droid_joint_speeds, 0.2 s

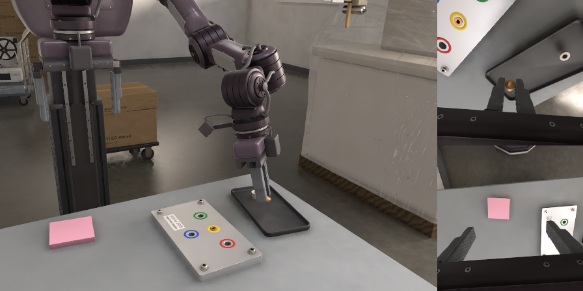R joints 107 23 -110 92 -76 15 158, 505 -87 229, 0 0 -100, 0 100 0, 110. L joints 46 11 -21 49 -59 -75 110, 654 211 66, 18 15 -97, -66 75 0, 15. Torso joints 816. Camera 1201 -211 421, -81 47 -35, 49 87 3

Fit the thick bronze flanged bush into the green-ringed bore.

[0.00, 0.00, 0.00, 0.00, 0.00, 0.00, 0.00, 0.00, 0.24, -0.30, 0.61, -0.64, -0.10, -0.27, 0.13, 0.88, 0.000]
